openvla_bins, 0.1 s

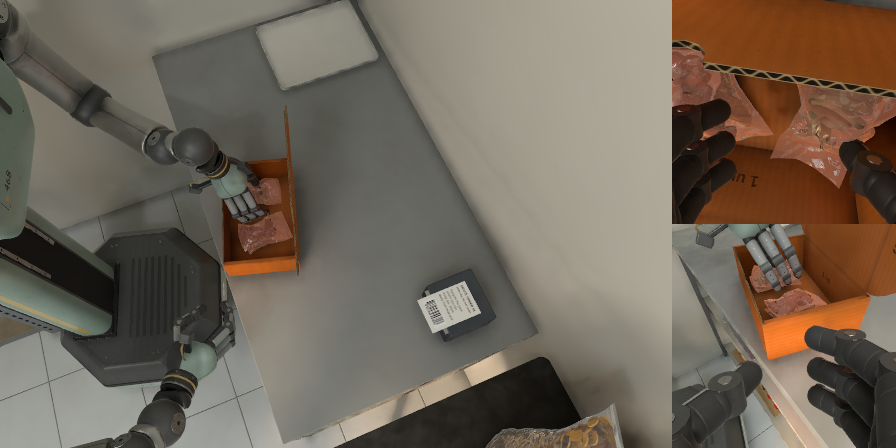R -244 177 1026, 19 -66 73, 98 17 -11, 30, tips 0 -24 144, 23 23 146, 0 23 146, -23 23 146. L -190 -61 1218, 39 39 83, -11 -88 47, 71, tips 0 47 145, 23 -43 147, 0 -41 147, -23 -41 147. Base. Camera 1929, 0 -37 -93

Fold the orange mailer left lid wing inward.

128 128 128 128 128 128 61 128 128 128 128 128 128 128 128 128 128 128 128 127 121 117 126 134 124 134 128 128 128 128 129 128 128 129 128 128 129 128 128 128 128
